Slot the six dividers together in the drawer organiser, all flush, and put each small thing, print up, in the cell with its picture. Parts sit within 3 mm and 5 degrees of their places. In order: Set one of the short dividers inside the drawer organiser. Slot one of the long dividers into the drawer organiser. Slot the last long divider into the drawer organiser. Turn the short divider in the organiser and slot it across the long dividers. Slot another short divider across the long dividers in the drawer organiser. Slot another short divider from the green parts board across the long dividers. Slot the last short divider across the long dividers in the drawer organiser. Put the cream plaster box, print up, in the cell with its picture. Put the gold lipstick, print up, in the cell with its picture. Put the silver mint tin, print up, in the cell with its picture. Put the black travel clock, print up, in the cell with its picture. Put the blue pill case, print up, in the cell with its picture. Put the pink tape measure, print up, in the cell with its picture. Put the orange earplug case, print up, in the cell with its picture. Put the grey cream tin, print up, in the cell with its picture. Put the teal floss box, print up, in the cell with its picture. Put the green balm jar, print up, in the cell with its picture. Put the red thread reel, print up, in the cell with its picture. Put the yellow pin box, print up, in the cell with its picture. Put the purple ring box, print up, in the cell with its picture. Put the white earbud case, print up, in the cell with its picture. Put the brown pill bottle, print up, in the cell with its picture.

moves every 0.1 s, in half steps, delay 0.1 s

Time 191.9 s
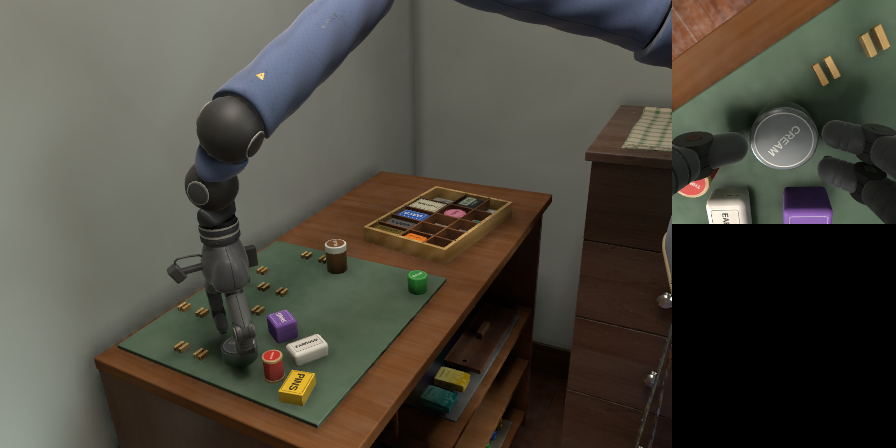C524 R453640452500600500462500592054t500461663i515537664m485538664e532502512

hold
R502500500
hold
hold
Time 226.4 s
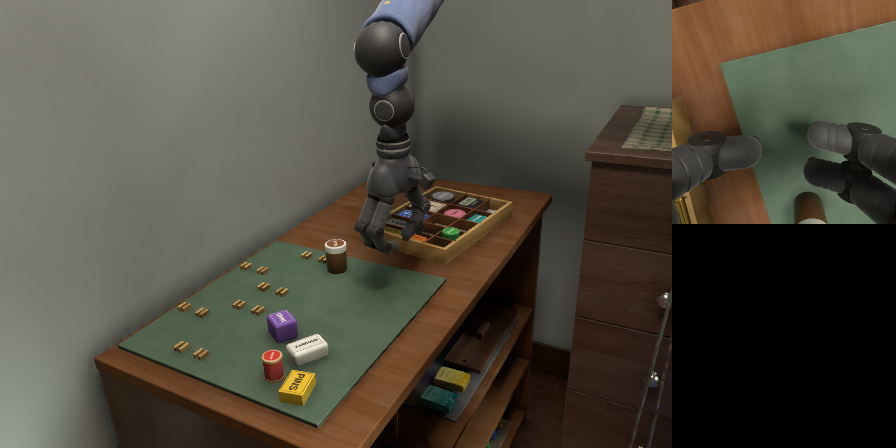C524 R519627502500600501425501434031t500472659i515526661m485526661e563496588

R406496380500498502500
R408498380500496502500e419514382
R406498380e426510379
R406496380498498502500e437512382
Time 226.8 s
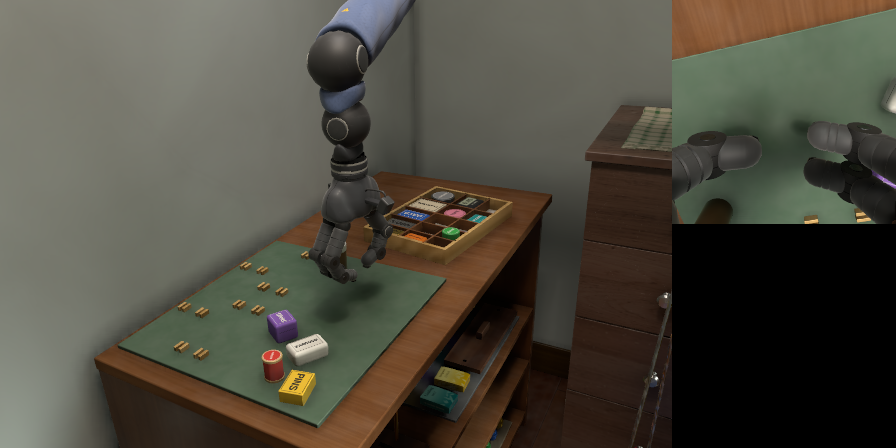C524 R500627477501600501426501432031t500472659i515526661m485526661e544498564

R408498382498498502500e445518381
R413498387498496502500e451516380
R421500398e459512385
R438510420500498502500
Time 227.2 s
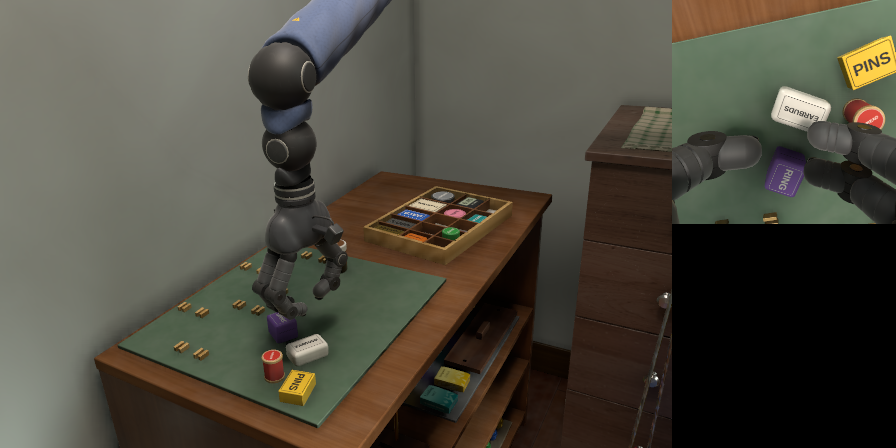C524 R480627452501600500428501431031t500472659i515526661m485526661e532500537

R453520440
R473526467
R488520486
R497510496
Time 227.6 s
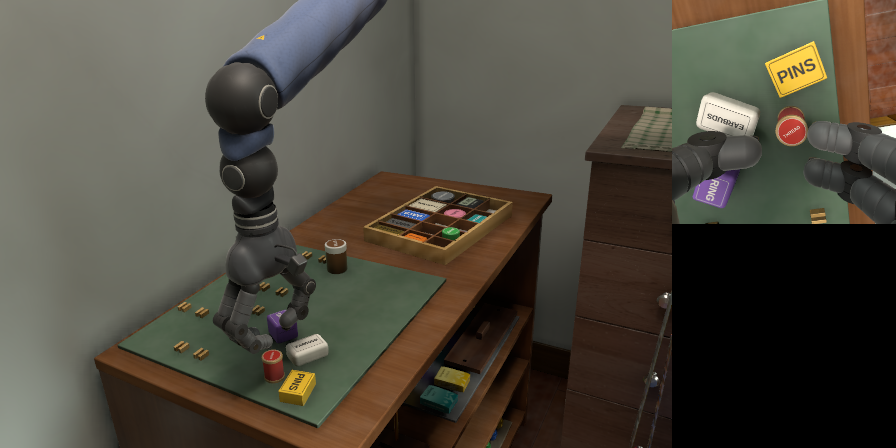C524 R469631439501600500428501430031t500472659i515526661m485526661e527504520

hold
hold
R502498500
hold
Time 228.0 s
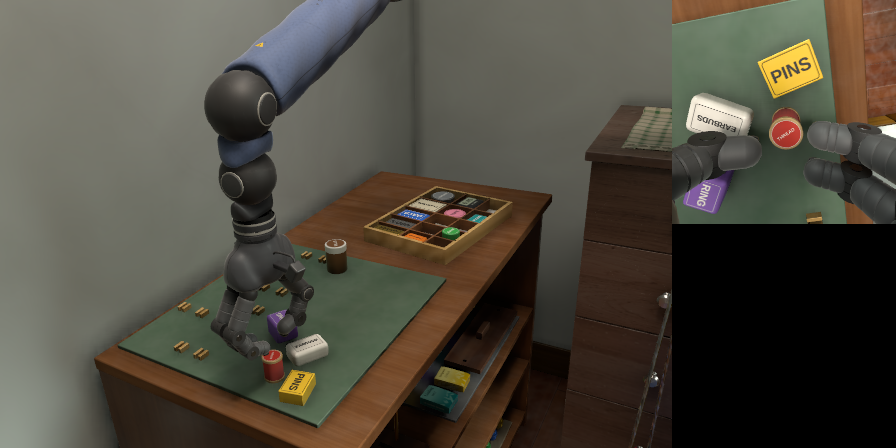C524 R468632439500600500428500430031t500472659i515526661m485526661e527505520

hold
hold
R502500500
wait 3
R500506498
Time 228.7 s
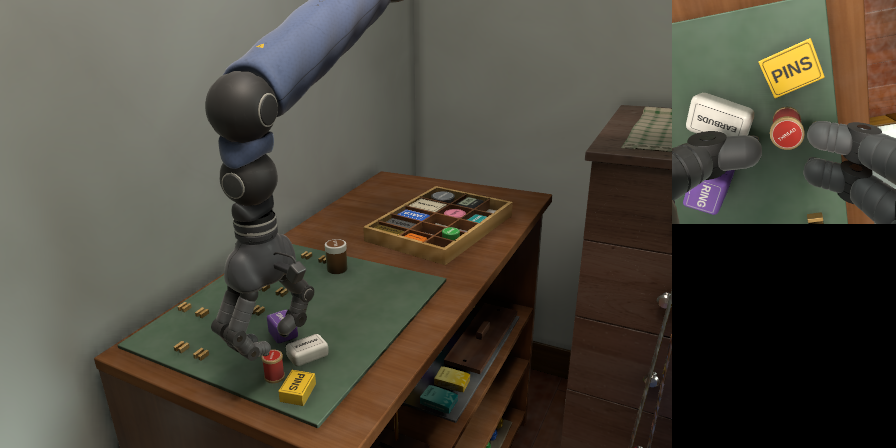C524 R468633439500600500428500430031t500472659i515526661m485526661e527506520

R500516498
R502524498
R502526500
R502522500
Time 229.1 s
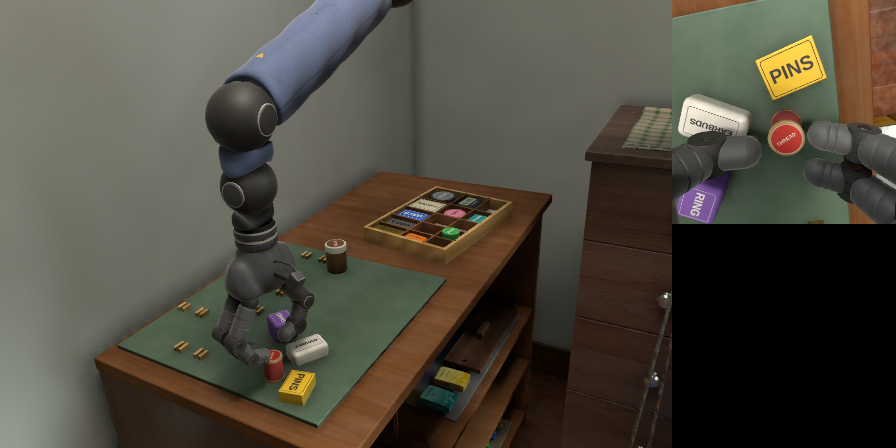C524 R468636439500600500428500430031t500472659i515526661m485526661e527508519

R502514498
hold
hold
hold
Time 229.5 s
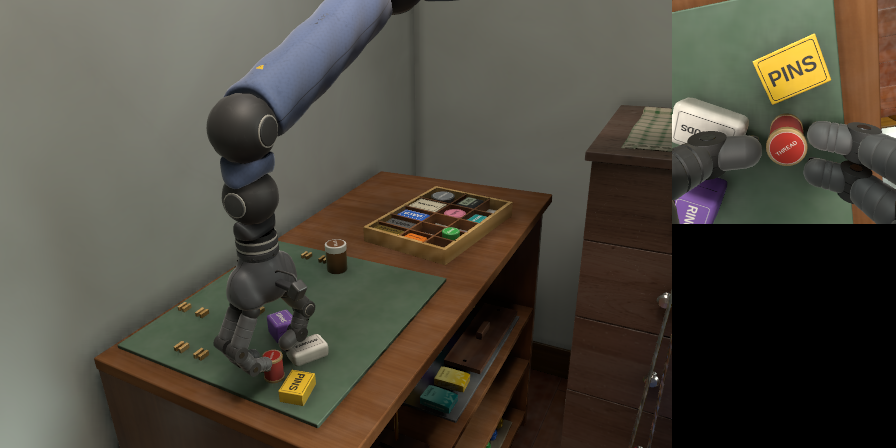C524 R468639439500600500428500430031t500472659i515526661m485526661e527510518

hold
Rt500504500i500495500m500495500
Rt500505500
Ri500494500m500494500
Rt500503500i500494499m500494499
Rt500502500i500494499m500494499
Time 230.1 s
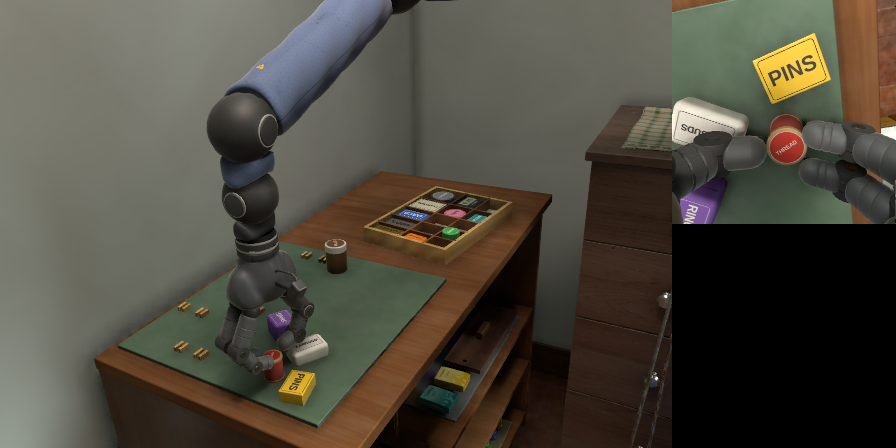C524 R468639439500600500428500430023t500476659i515522661m485522661e527510519

Rt500499499i500499499m500499499
Rt500501498i500499499m500499499
Rt500504497i500498498m500498498
Ri500497499m500497499
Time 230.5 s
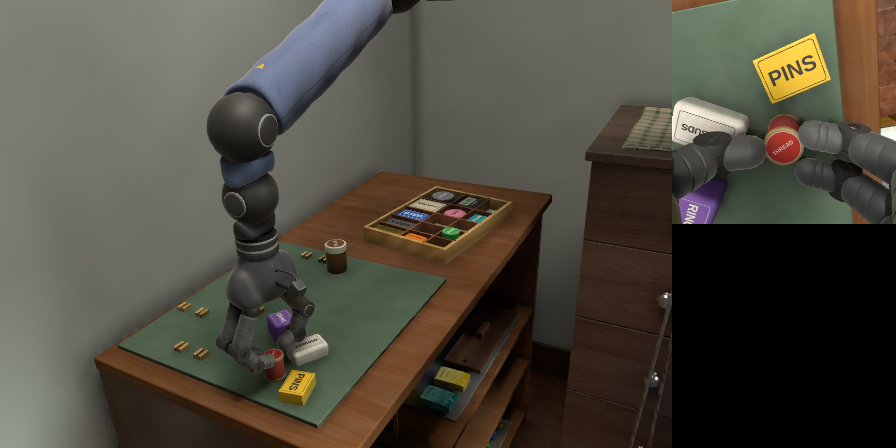C524 R468639439500600500428500430021t500476659i515520660m485520660e527510519

Rt500505498i500496498m500496498
hold
R502490498
R502478500
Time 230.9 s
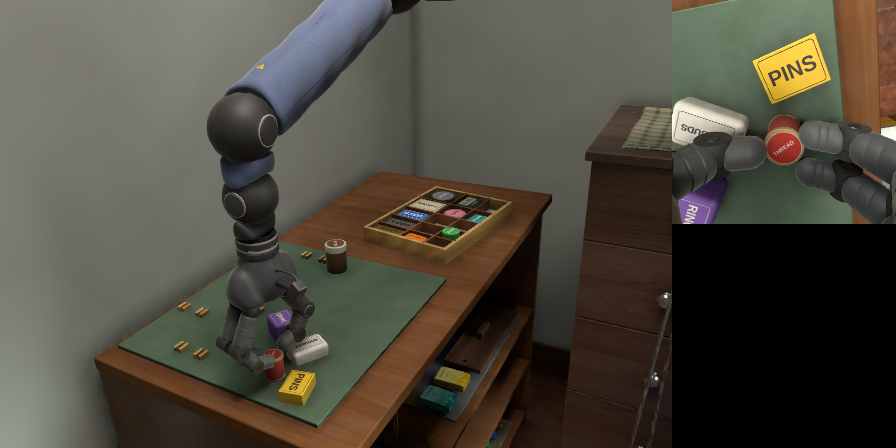C524 R468639439500600500428500430021t500476658i515520660m485520660e527510519

R505454503500496500500e499466508
R512436510500490500500
R526438529500478500500
R544458552500462500500
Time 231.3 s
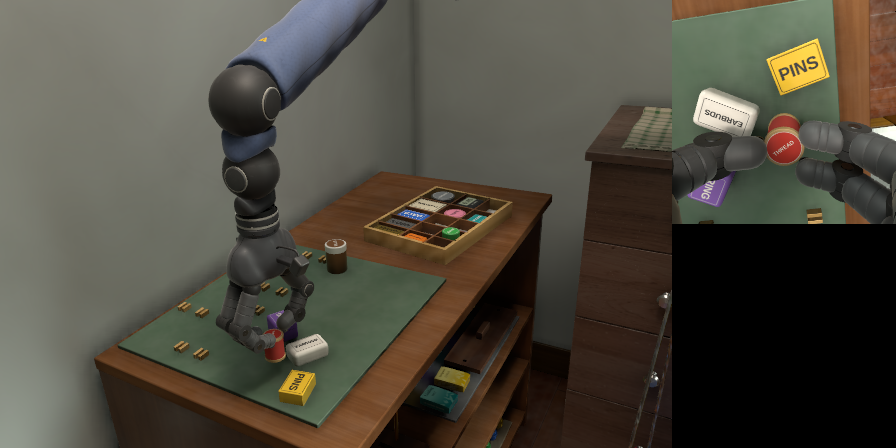C524 R469629441500600500432500426021t500476658i515520660m485520660e527503521

R562478578500444500500
R578490596500428498500e532452600
R588496607500420498500e541452605
R593498612500414498500e547452602
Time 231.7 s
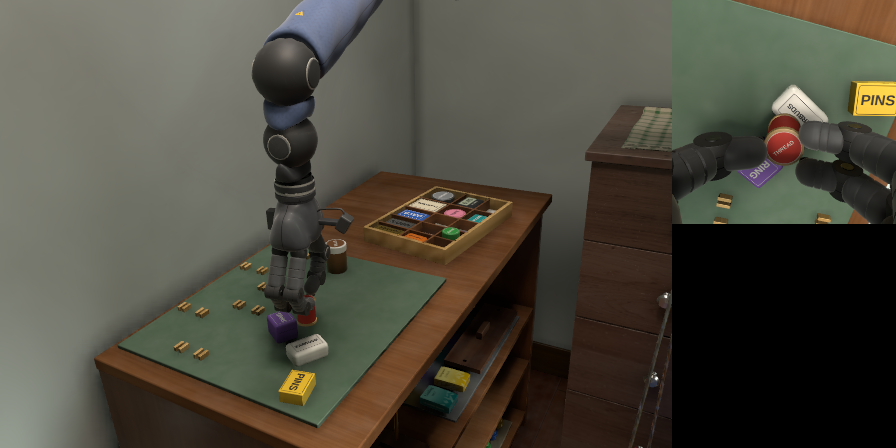C524 R483625458499600500470500405021t500476658i515520660m485520660e532494539

R593500612500414498500e553456604
R591496612500414498500e556456595
R593498612502414498500e562456596
R593500612502414498500e566462592
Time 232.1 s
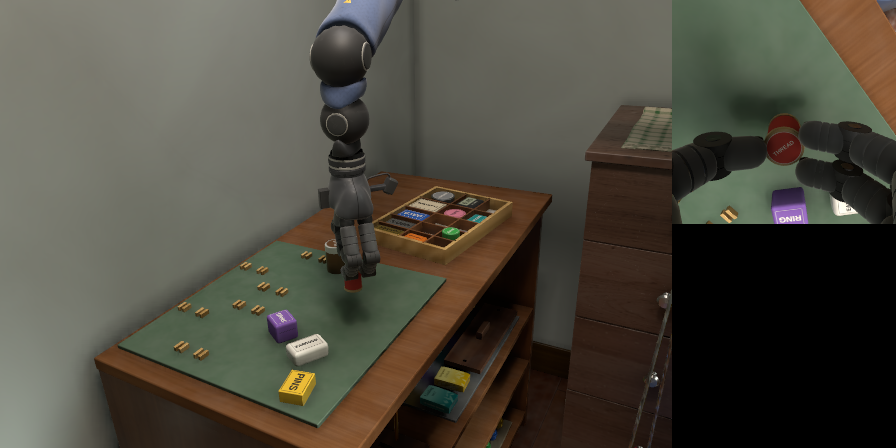C524 R503625482499600500532500405021t500476658i515520660m485520660e544483561

R591498614502414498500e572462591
R591498612500414498500e577464586
R590498610500414498500e583466587
R588496607502418498500e584470581
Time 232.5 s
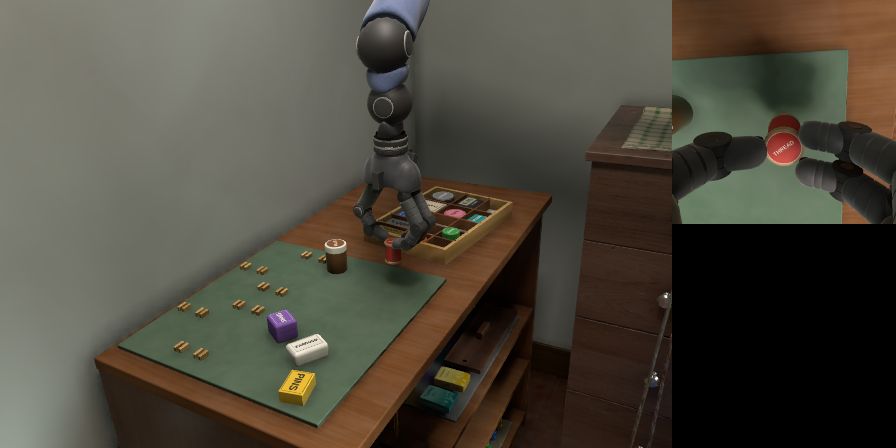C524 R523626506499600499582500443021t500476658i515520660m485520660e559474581

R588496605502420498500e588474576
R583500597502424498500
R568508583502436498500e587516574
R553520561500452498500e581552571
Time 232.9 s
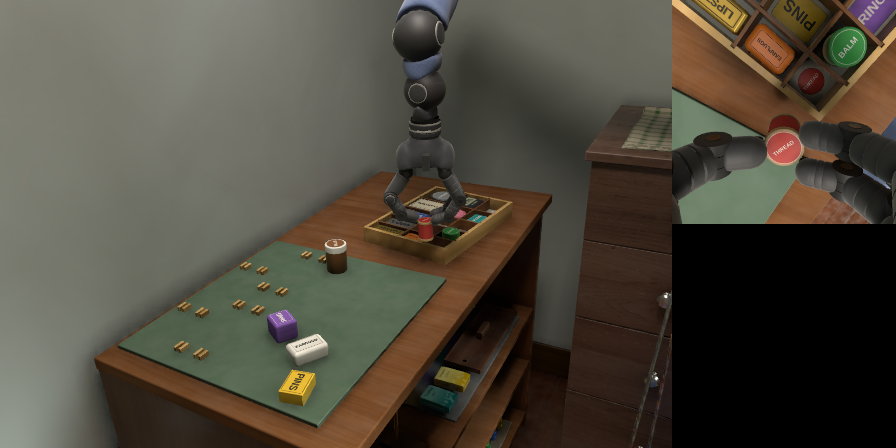C524 R540626528499600500600501496021t500476658i515520660m485520660e578468597

R534522538500470498500e558562550
R517518518502484500500e535546531
hold
R499500496
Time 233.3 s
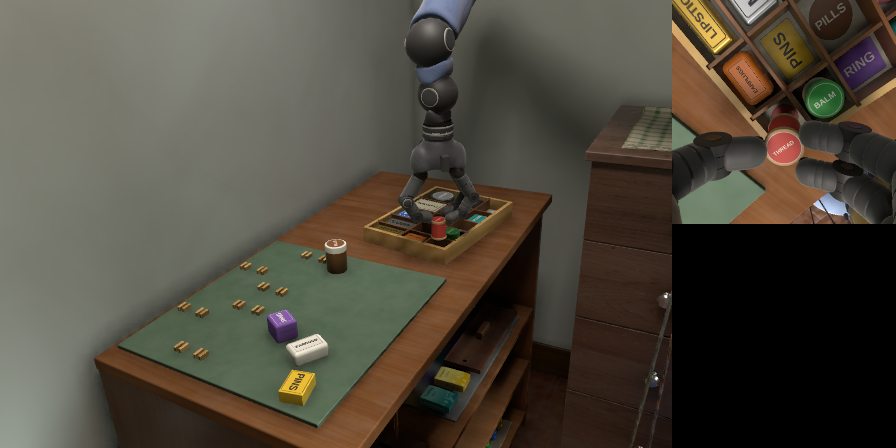C524 R547630535500600499599500516021t500476658i515520660m485520660e591478608

R499498496
hold
hold
R502504498500502502500e512518510
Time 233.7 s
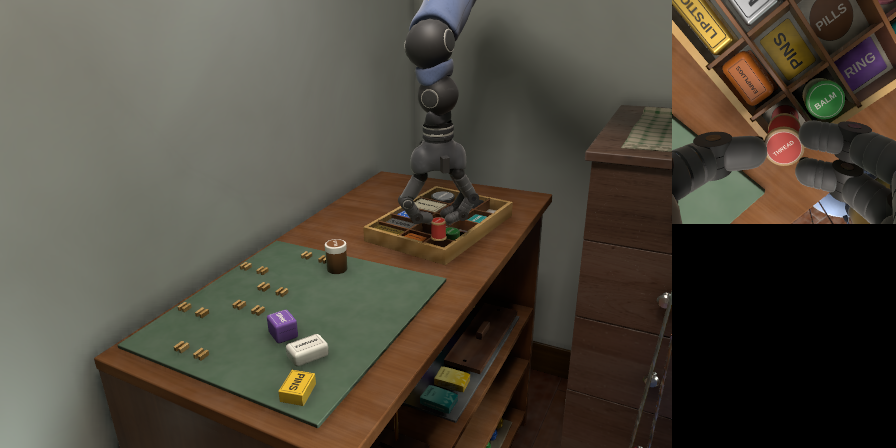C524 R546631535500600500599500516021t500476658i515520660m485520660e591478608

R504514497500504502500e516534516
R504522497500504502500e521552519
R502526498e521562517
R504526497e520560515
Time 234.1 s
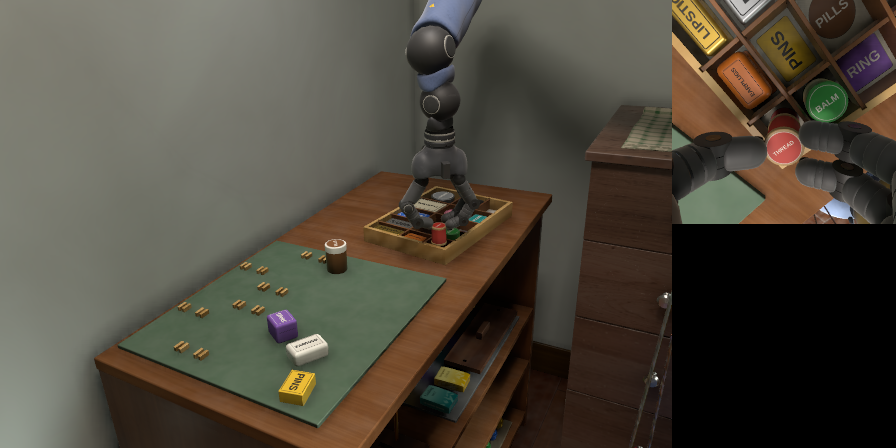C524 R546634535499600500599501513021t500476658i515520660m485520660e593484610

R504522497e514544510
R502514498e511532508
R500508498e511528508
R502504498e514524510
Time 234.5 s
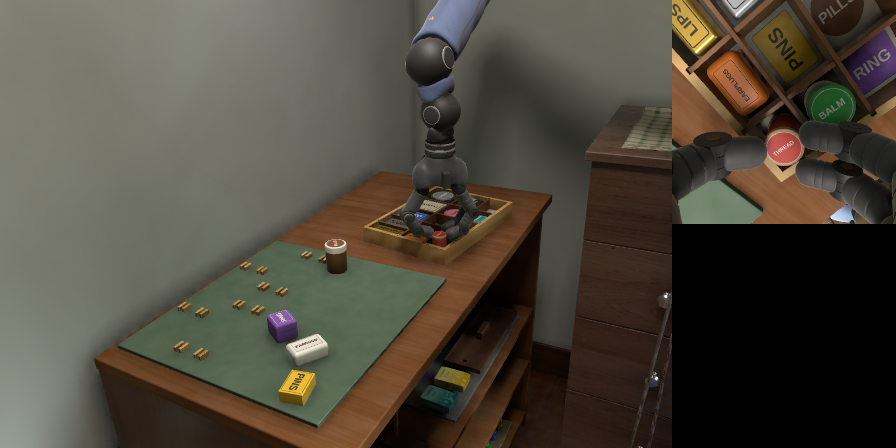C524 R547639535499600500599501514021t500476658i515520660m485520660e595494612

hold
hold
hold
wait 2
R499496496
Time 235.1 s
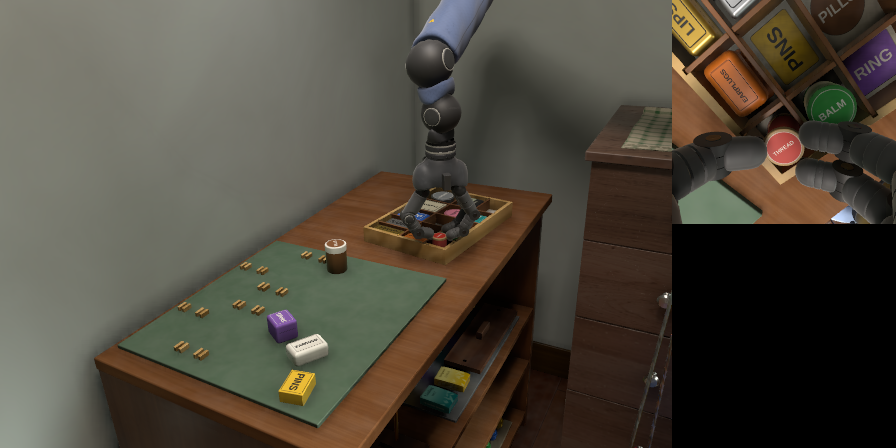C524 R547639535499600500599501513021t500476658i515520660m485520660e597496613

hold
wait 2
Rt500503499i500498499m500498499
Rt500501500i500499500m500499500
Rt500499500i500501500m500501500
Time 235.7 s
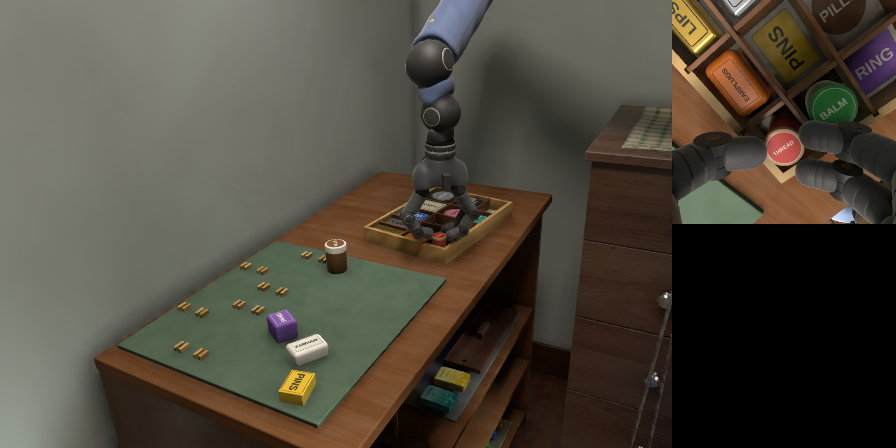C524 R547639535499600500599501513021t500476658i515520660m485520660e596496613

Rt500497500i500503500m500503500
Rt500495500i500505500m500505500
Rt500493500i500509500m500509500
Rt500495500
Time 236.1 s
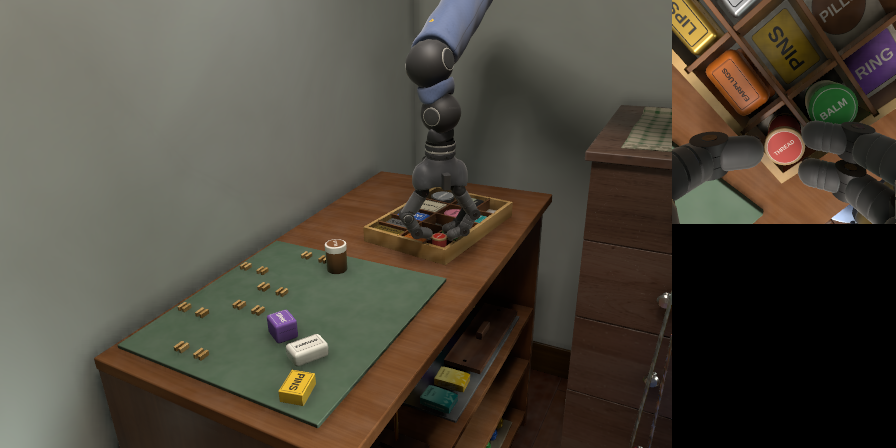C524 R547639535499600500599501513028t500473659i515523660m485523660e596496613

hold
hold
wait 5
R499492496
R497482490500502500500
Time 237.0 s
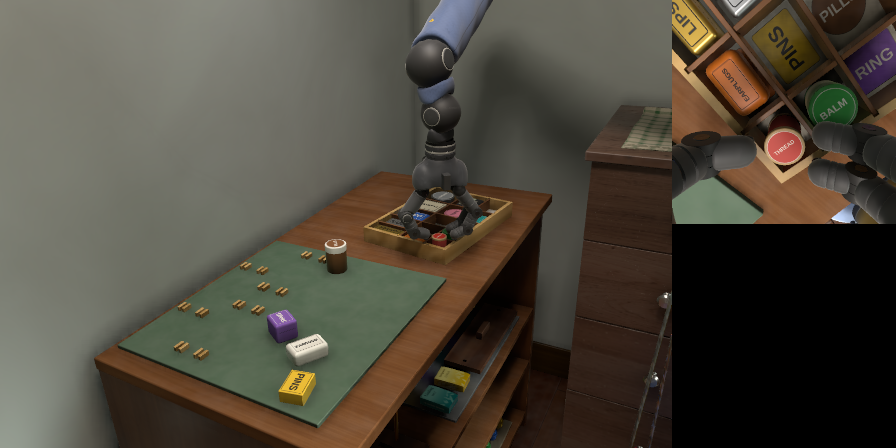C524 R547639535499600500599501513038t500468658i515529660m485529660e596496613

R489472477500504500500
R476464457502506500500
R458468433502508500500
R440480404500510500500e404496435
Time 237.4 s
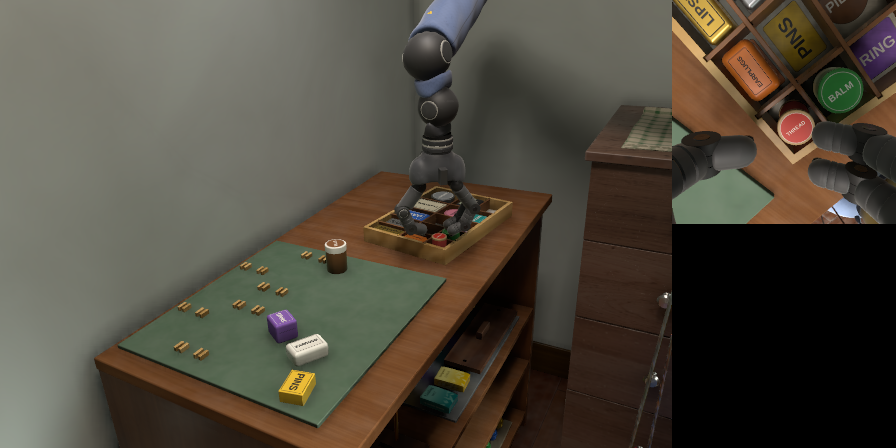C524 R544634531498600500599502511038t500468658i515529660m485529660e592494610

R427492387500514500500e389508419
R421496374500516500500e385512405
R421498370500516500500
R421498370500516500500
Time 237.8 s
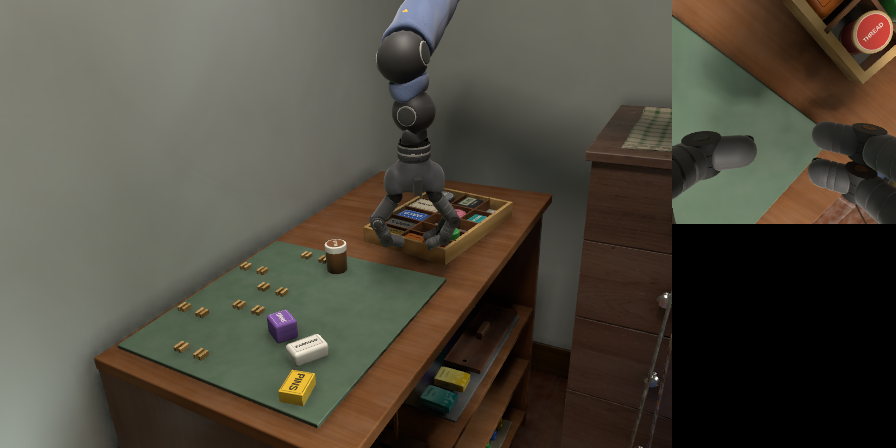C524 R529632509499600500600501501038t500468658i515529660m485530660e569494594

R419496372500516500500e408520392
R421498370500516500500e415518389
R421496370500514502500e423520388
R419496370498514502500e431522385
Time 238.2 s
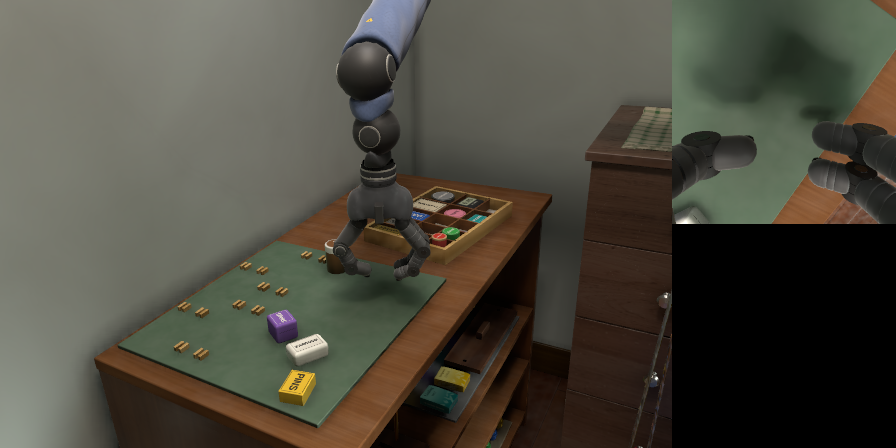C524 R512632482501600501599500489038t500468658i515529660m485529660e548498570

R421500368498516502500e436528380
R419492372500516502500e444520379
R423500374500516502500e450522374
R426498379500516502500
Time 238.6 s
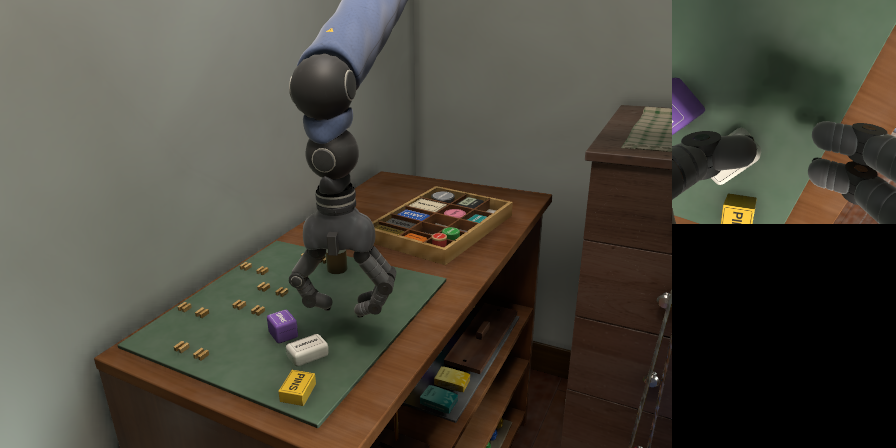C524 R494632455501600500598499478038t500468658i515529660m485529660e534502544

R434502394500512502500
R449516414498510502500
R463522441498508502500
R480522471
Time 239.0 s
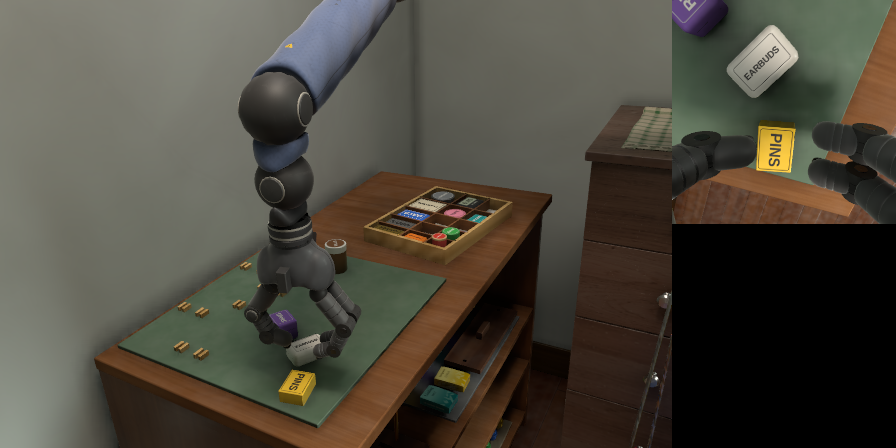C524 R480633432501600500595499469038t500468658i515529660m485530660e527507520

R492514489
hold
hold
hold
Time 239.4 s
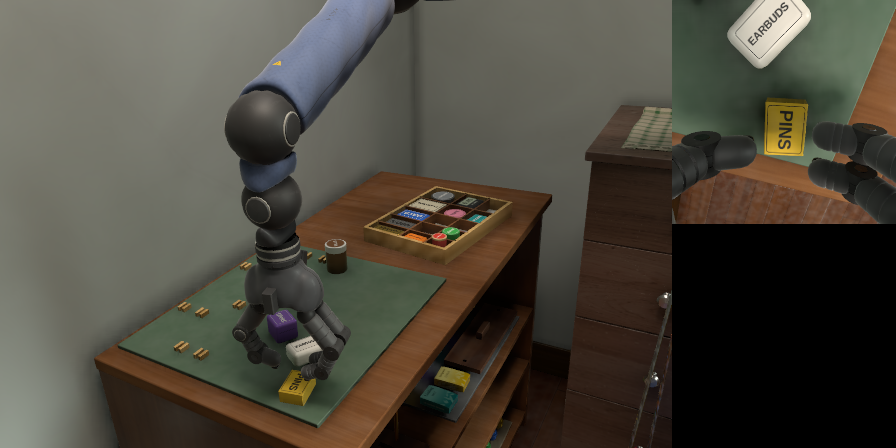C524 R477637428501600500594499467038t500468658i515529660m485530660e526510514

R502498500
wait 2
R502500500
R504500501
hold
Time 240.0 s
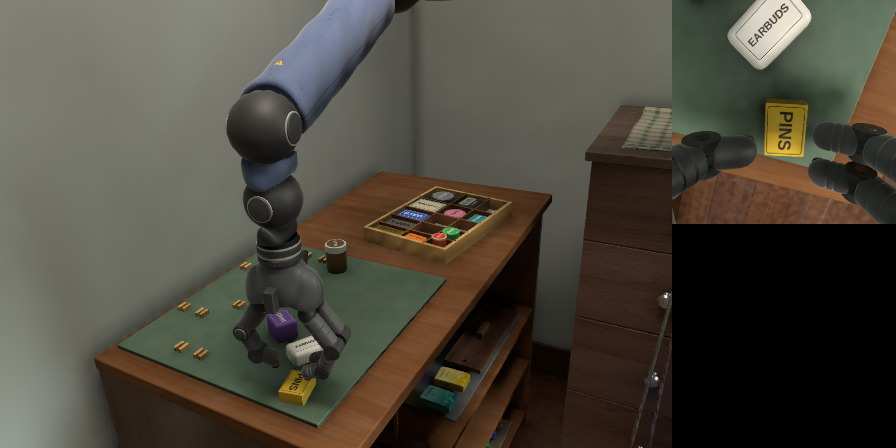C524 R477637428500600500594500467038t500468658i515529660m485530660e526510515

hold
R500498498
hold
R502506498
R502516500
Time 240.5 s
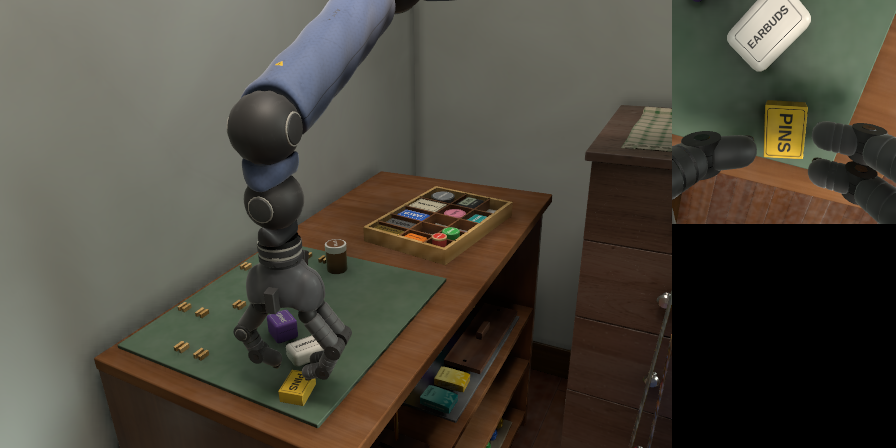C524 R477637428500600500594500467038t500468658i515529660m485529660e526510515

R502522500
R502524498
R504522497
R502516498
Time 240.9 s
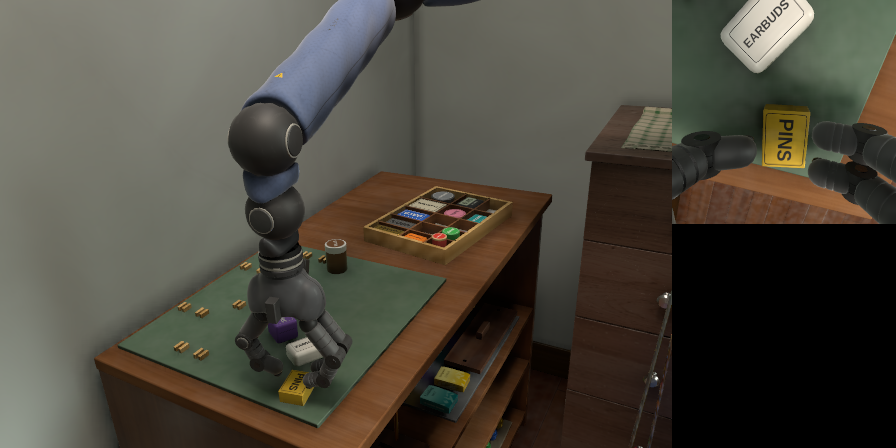C524 R477642428500600500594500467038t500468658i515529660m485529660e526513514

R500506500
hold
hold
hold
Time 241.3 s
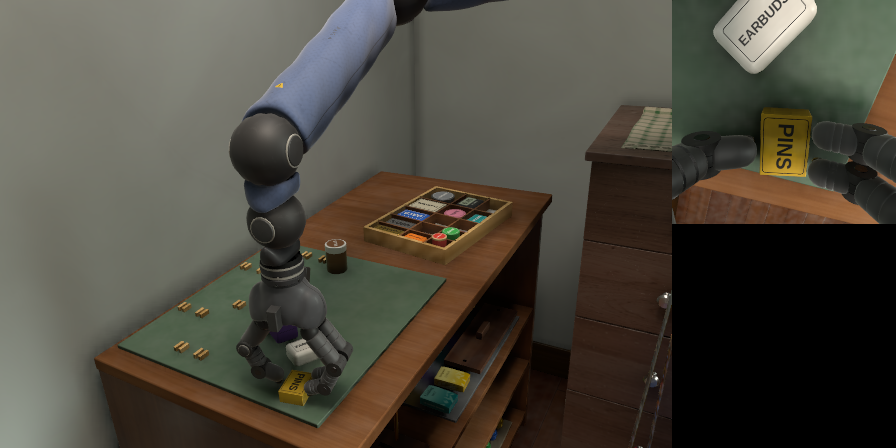C524 R477644428500600500594500467038t500468658i515529660m485530660e526515514

Rt500507500i500495500m500495500
hold
Ri500495500m500495500
Rt500499500i500495500m500495500
Rt500499499i500498499m500499499
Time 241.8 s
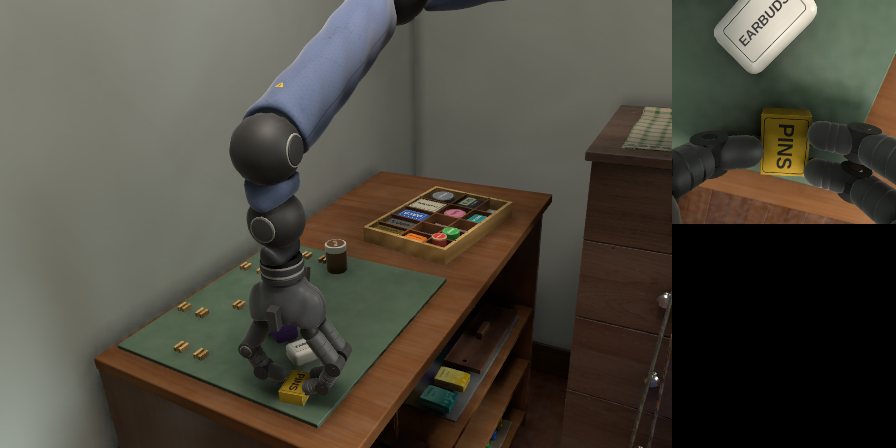C524 R477644428500600500594500467030t500473659i515526661m485526660e526514514

Rt500502498i500497498m500498498
Rt500505497m500498498
hold
Rt500505498i500496499m500496499
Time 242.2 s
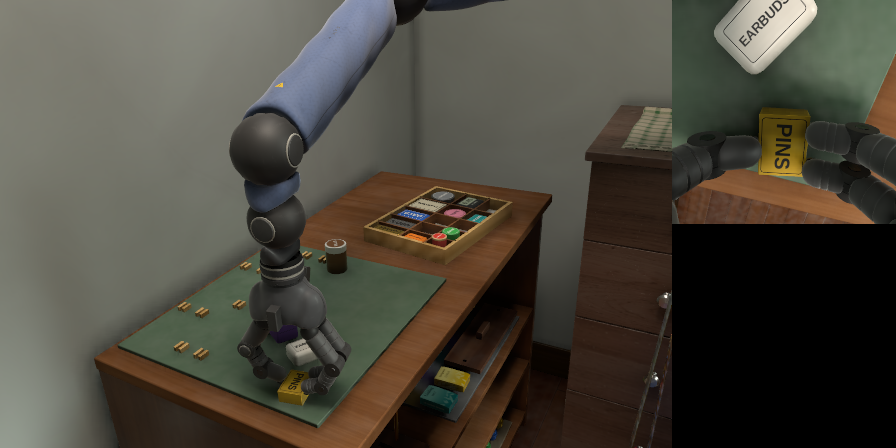C524 R477644428500600500594500467030t500472658i515525660m485525660e526515514

hold
R502494498
R502486498
R502466502500502500500
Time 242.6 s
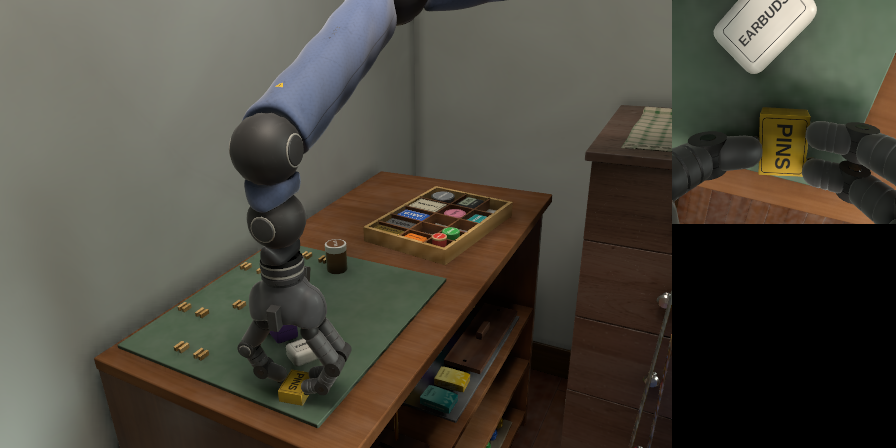C524 R477644428500600500594500467030t500473658i515525660m485525660e526514514

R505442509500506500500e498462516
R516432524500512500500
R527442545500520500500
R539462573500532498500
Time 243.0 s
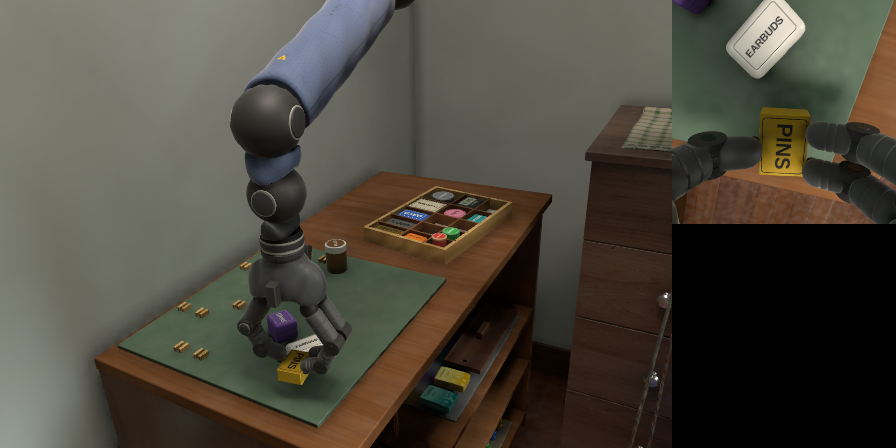C524 R478634431500600500593500463030t500473658i515525660m485525660e527507519

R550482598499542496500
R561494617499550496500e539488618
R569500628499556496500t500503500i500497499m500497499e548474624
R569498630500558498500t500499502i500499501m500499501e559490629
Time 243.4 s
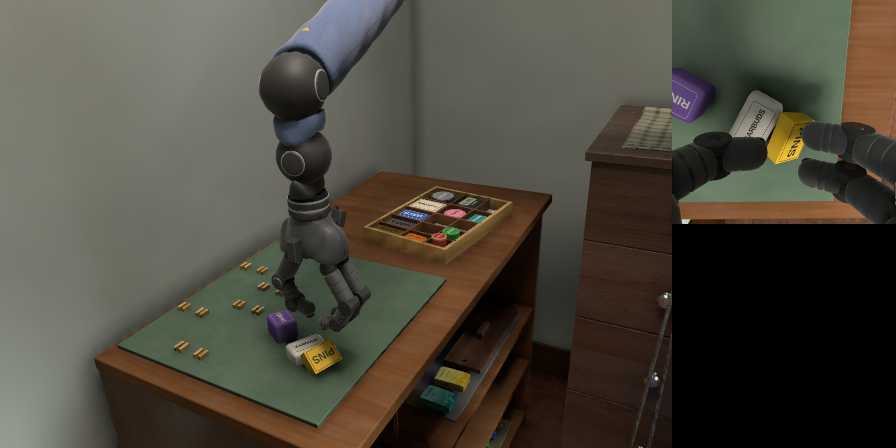C524 R489629450501600499578499438022t500477657i515521659m485522659e533505541

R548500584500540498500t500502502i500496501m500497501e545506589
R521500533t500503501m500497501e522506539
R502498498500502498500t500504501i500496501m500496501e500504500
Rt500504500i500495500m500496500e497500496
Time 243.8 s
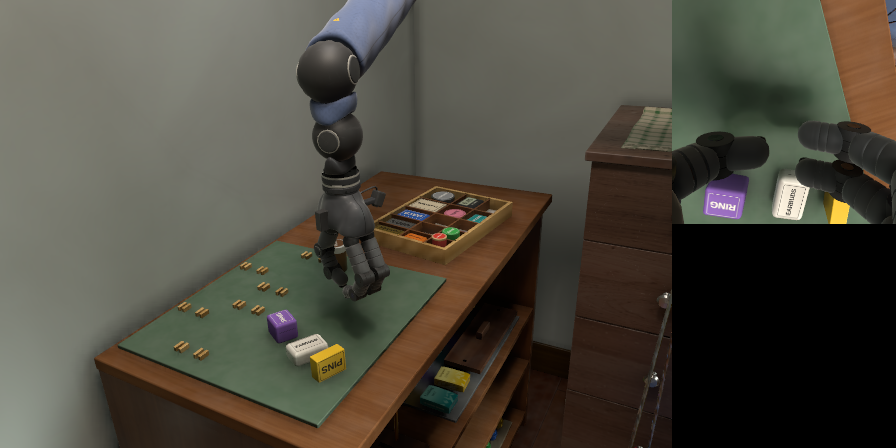C524 R499629469501600497557498418018t500478658i515518660m485519660e542503559

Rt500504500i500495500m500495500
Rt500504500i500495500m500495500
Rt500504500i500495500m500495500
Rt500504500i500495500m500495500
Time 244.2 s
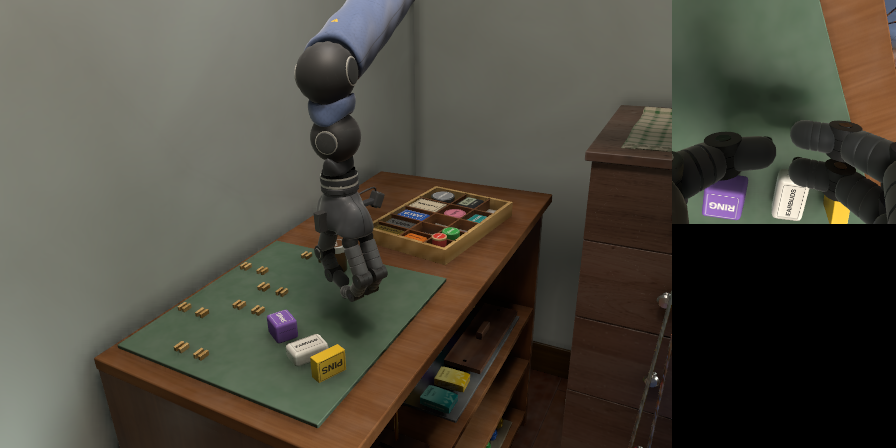C524 R498629468501600498557497418008t500483659i515513660m485514660e542503559

Rt500504500i500495500m500495500
R499498494t500495500i500508500m500507500
R498496486t500491500i500512500m500511500
R494494473
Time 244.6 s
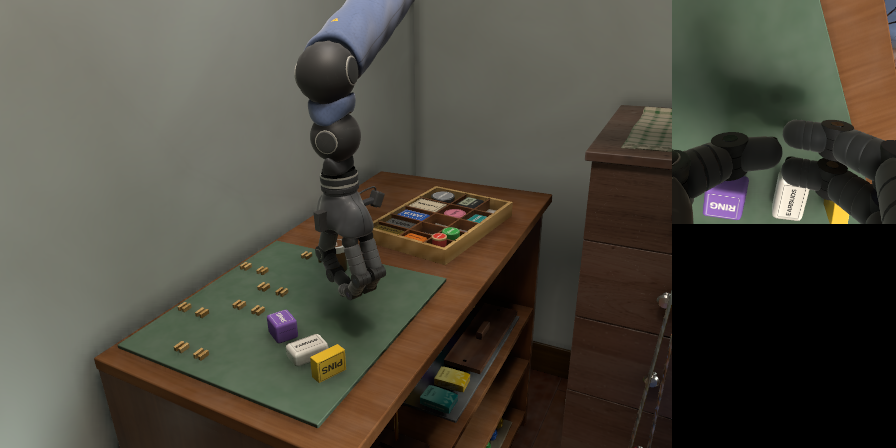C524 R498629468501600498557497418001t500486659i515509660m485510660e542503559

R485492450502498502500
R478492428m500503500
R474494417502498502500
R474500417e467506422
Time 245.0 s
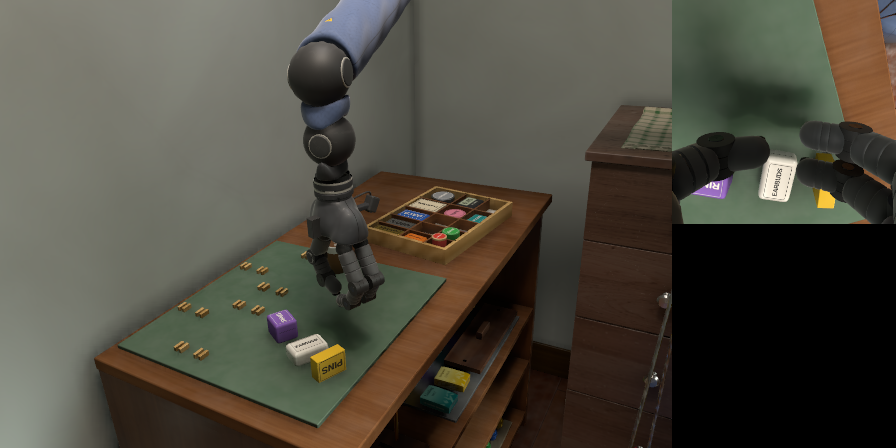C524 R495628459501600498558498419020t500478659i515521660m485521660e537503550

R477512421502498502500
R479522426
R486522445
R489514467500500502500
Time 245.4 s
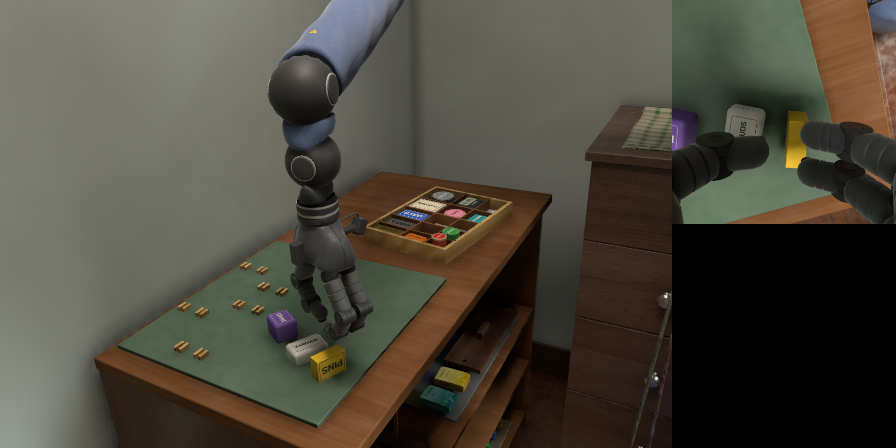C524 R490631442501600500559499419021t500477659i515521660m485521660e531506534

R496504484
R501500494
hold
hold
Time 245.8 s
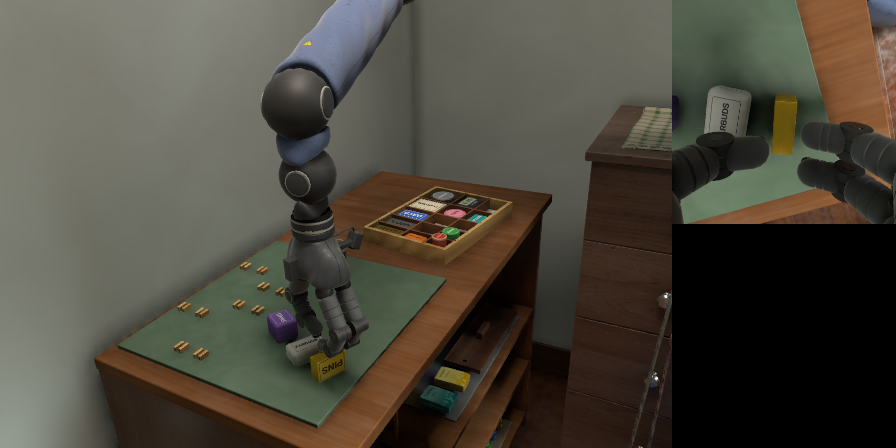C524 R488633438500600500559500419021t500477659i515521660m485521660e529508529

R502508500
R504516499
R506524501502502500500
R504524499
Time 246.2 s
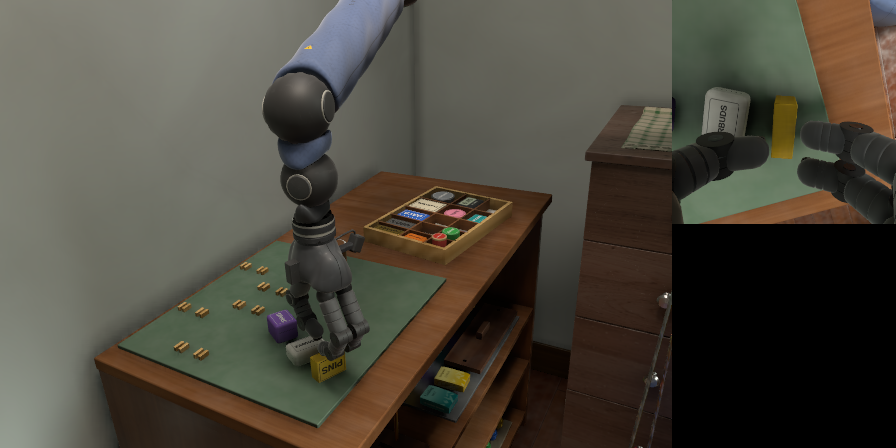C524 R489635438500600500559500419021t500477659i515521660m485521660e530509529

R504520499
R502514498
hold
hold
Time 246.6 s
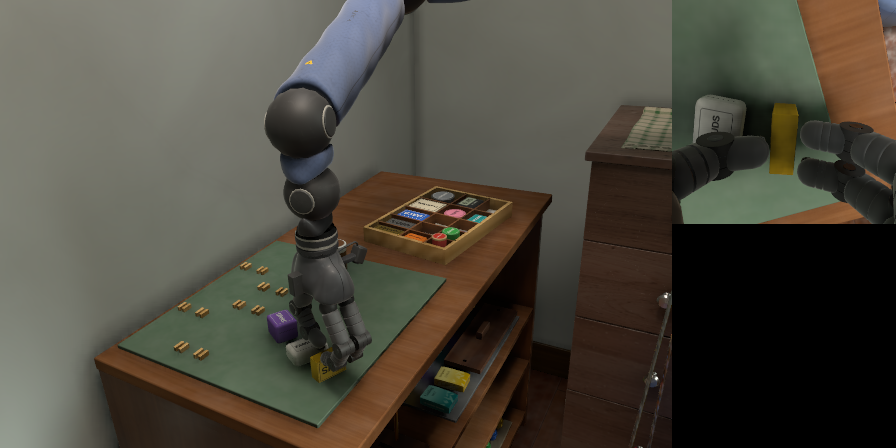C524 R489640439500600501558500419021t500477659i515521660m485521660e530512529

hold
hold
Rt500505500i500495500m500496500
Rt500506500m500495500
Rt500506500i500495500
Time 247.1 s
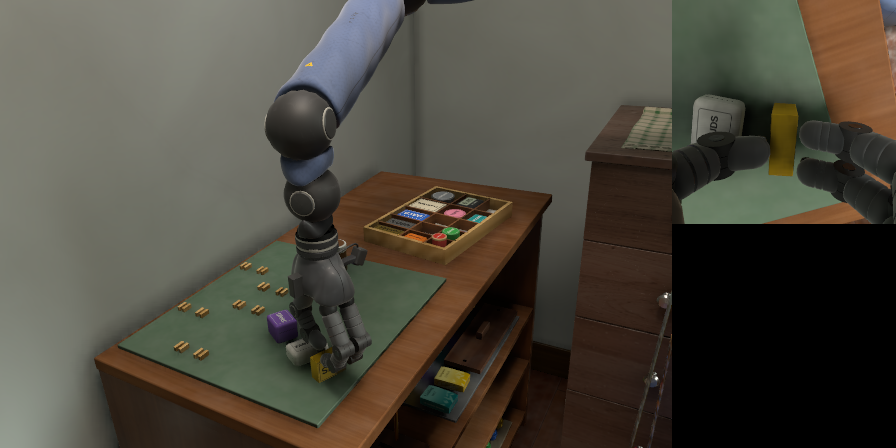C524 R489640439500600500558500419017t500479659i515519660m485520660e530512529

Rt500504500i500495500m500495500
Rt500499499i500499499m500499500
Rt500501498i500498498m500499499
Rt500503497i500497498m500498498
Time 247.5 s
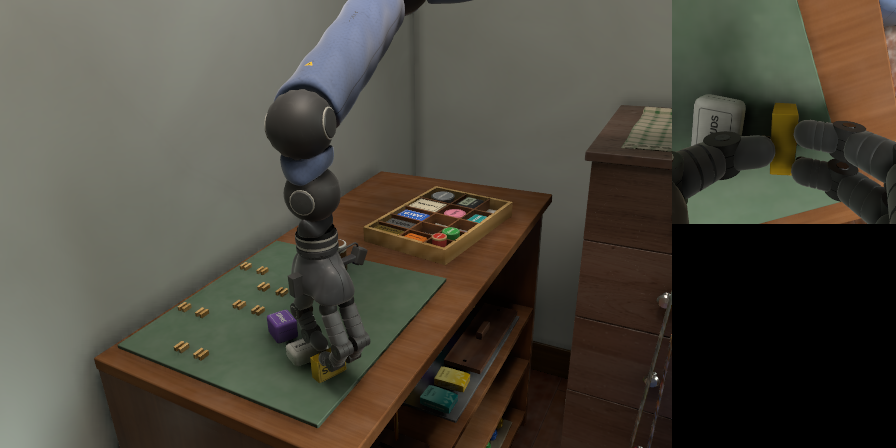C524 R489640439500600500558500419013t500481659i515516661m485517660e530512529

Rt500505497i500497498m500497498
hold
Ri500496499
R502496498
R500486498
R500474500
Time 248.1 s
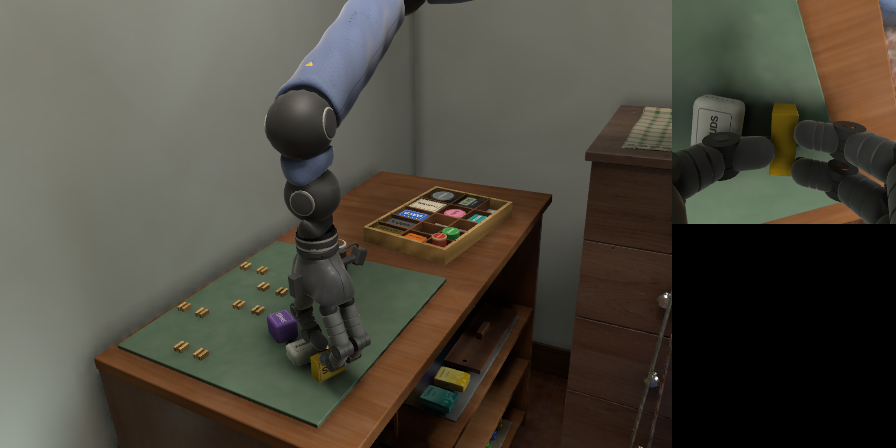C524 R489639439500600500558500419012t500481659i515516660m485517660e530512529

R503458508496500499500
R509450521491500495500e510464545
R518462554480500485500e524450581
R526482583468500476500e543462617
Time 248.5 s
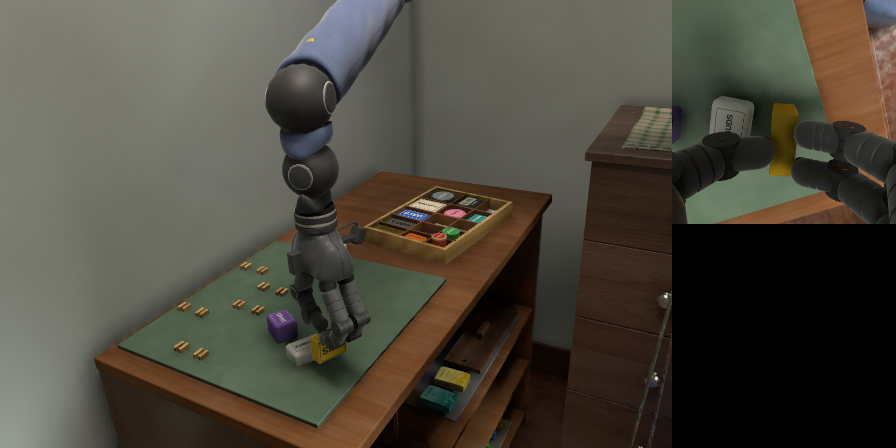C524 R490631441503600496559495419012t500481659i515516660m485517660e531507534

R531494605462500471500e562502641
R534498612457500468500e579532644
R539504616455502466500e581550632
R535512606457502470500
